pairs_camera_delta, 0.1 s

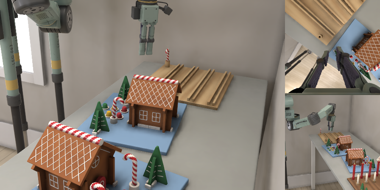R 5 -158 1080, -6 90 44, 30 43 -85, 22. Base. Camera 474, 3 -91 -40

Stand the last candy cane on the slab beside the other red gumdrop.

position x=+17 y=-20 z=+46 rotation rx=+0.9 ry=-7.4 rz=-4.1 | base forward=+0 left=+0 turn_left=+0.0
